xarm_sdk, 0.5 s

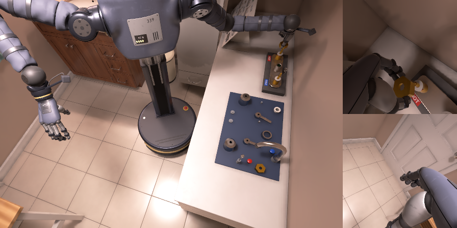R 351 -409 323, 0 0 -100, 100 0 0, 96, tips 15 -12 123, 21 106 124, 4 106 125, -13 107 122, -28 104 102. L 42 767 174, 0 -1 -100, 70 -72 1, 36, tips 14 -20 124, 24 -71 126, 6 -72 125, -10 -43 56, -22 -42 51. Base. Camera 800 0 1011, -49 3 -87, 21 97 -8
right.set_servo_cartesian([351.0, -408.7, 323.1, 180.0, -0.1, 90.0])
right.set_gripper_position(850)
right.move_thumb(14.9, -12.1, 123.1)
right.move_index(21.1, 105.7, 124.2)
right.move_middle(3.9, 106.3, 125.3)
right.move_ring(-12.5, 106.7, 121.6)
right.move_little(-28.2, 104.4, 102.2)
left.set_servo_cartesian([42.0, 767.3, 173.7, 179.5, 0.2, 44.3])
left.set_gripper_position(319)
left.move_thumb(14.0, -20.4, 124.2)
left.move_index(23.6, -70.9, 125.5)
left.move_middle(6.2, -71.8, 125.0)
left.move_ring(-10.3, -42.8, 55.9)
left.move_little(-22.1, -42.2, 50.7)
base.move(0.0, 0.0, 0.0)

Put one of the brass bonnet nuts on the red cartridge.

right.set_servo_cartesian([351.2, -408.9, 323.0, 180.0, 0.0, 90.0])
right.move_thumb(14.9, -12.0, 123.1)
left.set_servo_cartesian([31.8, 785.4, 160.3, 179.9, -0.2, 45.5])
left.set_gripper_position(190)
left.move_thumb(16.0, -37.9, 120.1)
left.move_index(22.6, -61.3, 123.5)
left.move_middle(5.6, -64.1, 122.7)
left.move_ring(-10.7, -42.3, 55.7)
left.move_little(-21.4, -41.4, 51.4)
